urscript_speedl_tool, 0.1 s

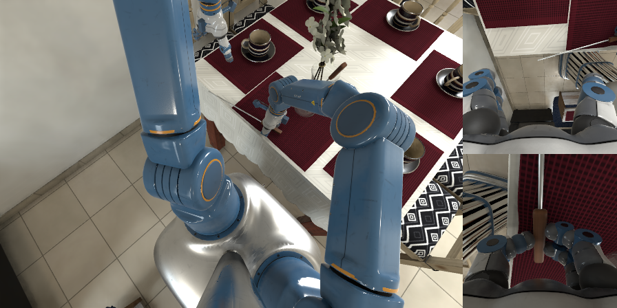R 155 726 401, -1 100 0, 58 0 81, 11, tips 0 -18 107, 15 15 110, -15 16 109. L -57 513 589, 0 100 0, 68 0 -73, 115, tips 0 72 116, 15 -71 117, -15 -71 117. Camera 754, 0 93 36, 100 0 0

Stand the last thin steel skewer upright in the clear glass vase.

speedl(in_tool([-0.024, 0.013, -0.044, -0.01, 0.01, 0.38]), a=5) # right
rq_move(255) # right
set_thumb([0.000, 0.000, 0.000]) # right
set_index([0.000, 0.000, 0.000]) # right
set_middle([0.000, 0.000, 0.000]) # right
speedl(in_tool([0.000, 0.000, 0.000, 0.00, 0.00, 0.00]), a=5) # left
rq_move(0) # left
set_thumb([0.000, 0.000, 0.000]) # left
set_index([0.000, 0.000, 0.000]) # left
set_middle([0.000, 0.000, 0.000]) # left
